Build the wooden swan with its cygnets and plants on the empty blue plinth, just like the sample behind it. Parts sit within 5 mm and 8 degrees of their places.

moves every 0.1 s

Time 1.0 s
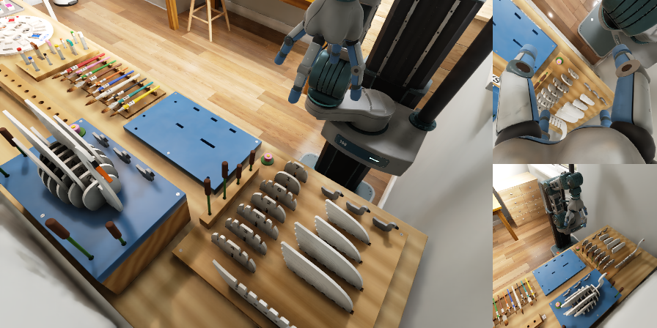C553 R544588378500600500580500440160t500407658i593500658m500593658r407500658e578552434

hold
R500497500
R500491500e500491500
R500482500e500482500
R500476500e500478499
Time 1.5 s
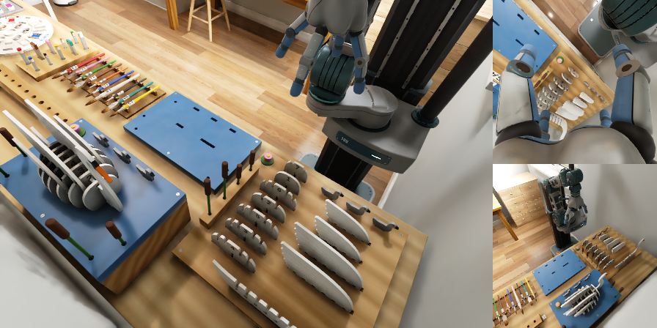C553 R544582378500600500580500440160t500407658i593500658m500593658r407500658e578548434

R500475500e499479498
R500478500e499480499
R500481500e500480500
R500485500e501480502
R500492500e501485503
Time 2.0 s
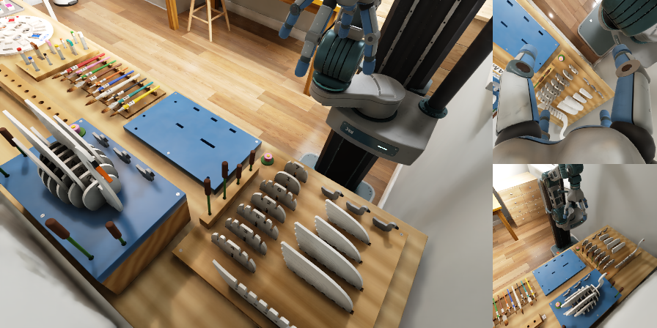C553 R544572378500600500580500440160t500407658i593500658m500593658r407500658e577537434

hold
hold
hold
hold
R499507498500502500500t500503500i497500500m500497500r503500500
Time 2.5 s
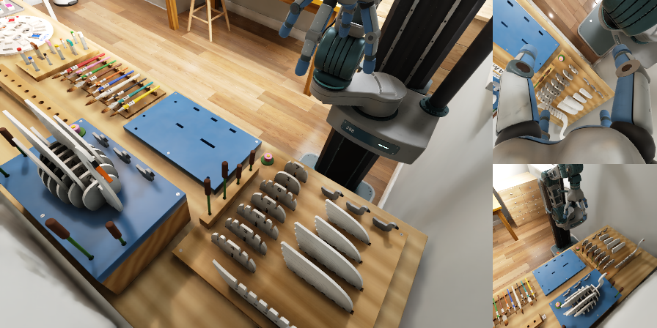C553 R543572378500600500580500440160t500407658i593500658m500593658r407500658e578536434

R498517495500505500500t500512500i488500500m500488500r512500500
R497529491500511500500
R495539488500518500500t500511500i489500500m500489500r511500500
R494545487500523500500t500511499i490500499m500490499r510500499
R494547486500526500500t500511500i489500500m500489500r511500500
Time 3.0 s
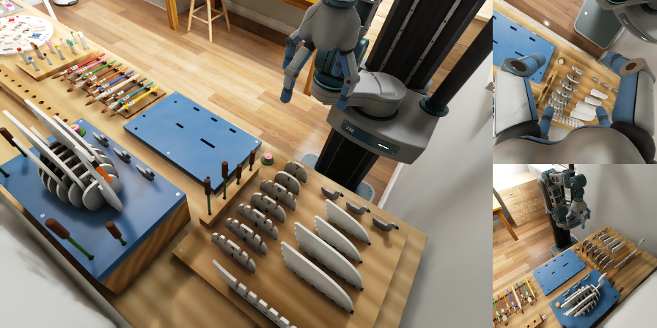C553 R541591372500600500559500419133t500425658i577500658m500577658r423500658e578536434

R495548486499528500500t500511500i489500500m500489500r511500500
R495549486499528501500t500512500i489500500m500489500r511500500
R495547486500525501500t500512500i489500500m500489500r511500500
R495543487500520500500t500511500i489500500m500489500r511500500
R496533490499513500500t500512500i489500500m500489500r511500500
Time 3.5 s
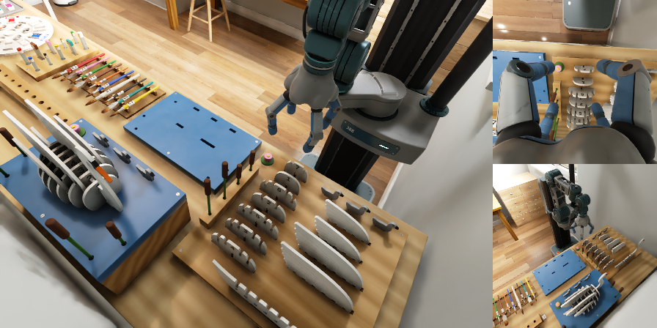C553 R539616365501600501518501402100t500442658i561500658m500561658r439500658e575535426

R497521494499506500500t500512500i489500500m500489500r511500500
R498510497t500512500i488500500m500488500r512500500
Rt500512500i488500500m500488500r512500500
Rt500512500i488500500m500488500r512500500
Rt500513500i487500500m500487500r513500500
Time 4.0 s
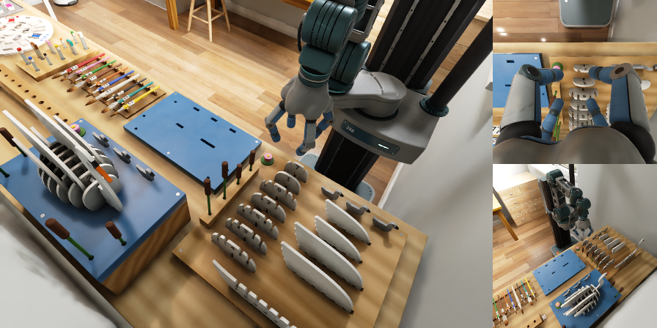C553 R538620364500600500515500401064t500461658i544500658m500544658r456500658e574535423

Rt500513500i487500500m500487500r513500500
Rt500512500i487500500m500487500r513500500
Rt500506500i487500500m500487500r513500500
Rt500502499i497500499m500497499r503500499
Rt500509496i487500495m500487495r513500495
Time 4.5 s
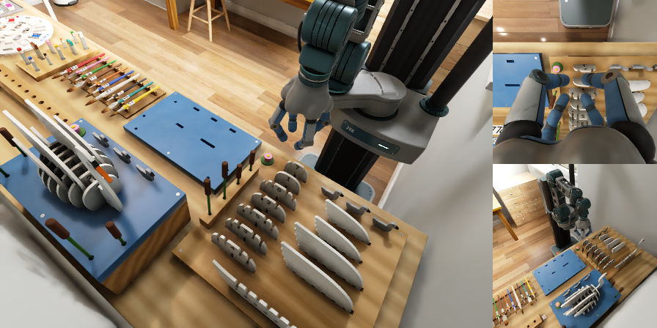C553 R538620364500600500515500401036t500474657i529500658m500529658r471500658e574535423

Rt500504499i494500498m500494498r506500498 B493500500
Rt500509496i484500494m500484494r516500494 B480500500
Rt500512494i479500490m500479490r521500490 B465500500
Rt500496502i504500503m500504503r496500503 B454500500
B447500500
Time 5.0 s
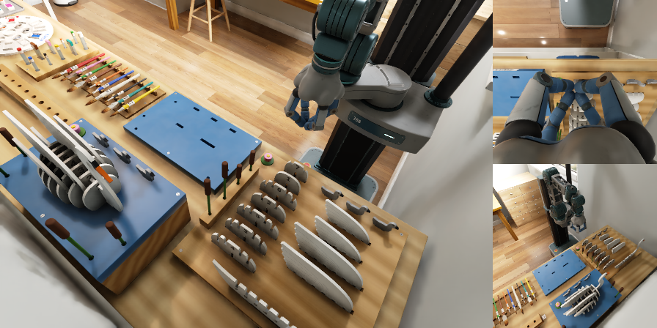C553 R548620377500600500515500401014t500482654i515500653m500515653r485500653e582535434

B444500500
B445500500
B451500500
B462500500
B476500500
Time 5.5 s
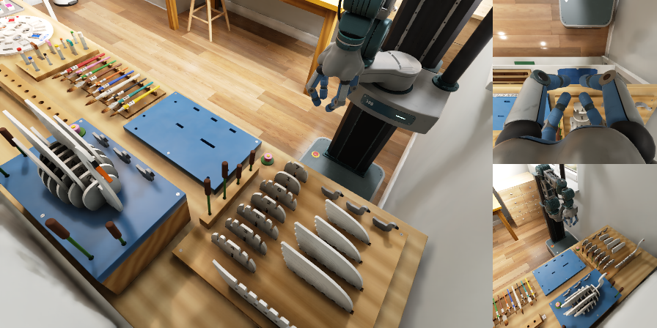C553 R564620398500600500515500401030t500476657i524500658m500524658r476500658e598535456

hold
B504500492
B514500479
R499501500500501500500 B523499463
B532498450
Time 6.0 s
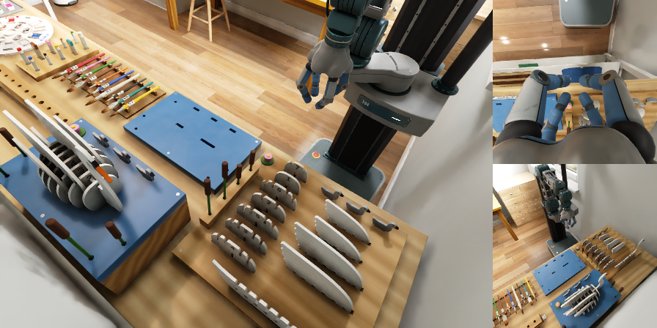C553 R554620400500600500506500400030t500476657i525500658m500525658r475500658e596535457

B539498441
R498500500 B544497436
B546497431
B546497430
B545497434
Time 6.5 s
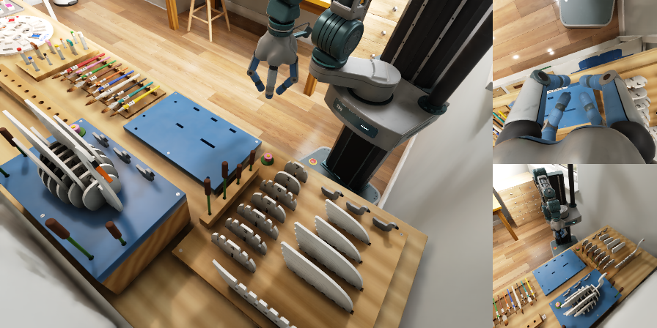C553 R522620409500600500480500402030t500476657i524500658m500525658r475500658e578535453

B541498439
B535498448
B528499459
B519499473
R501500499 B509499488
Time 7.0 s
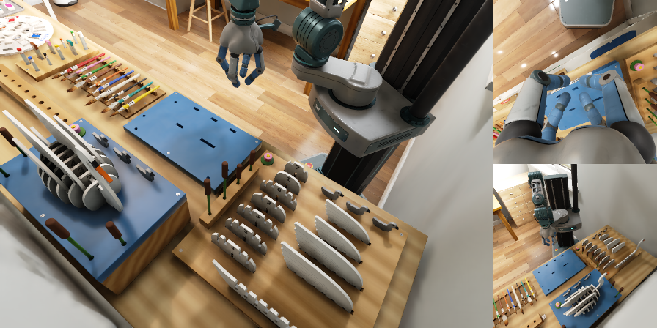C553 R503620418500600500465500406030t500476657i524500658m500525658r475500658e563535453

R502499499 B503500502
R502499499 B503500516
B508500531
R499501498 B512500546
B515500558
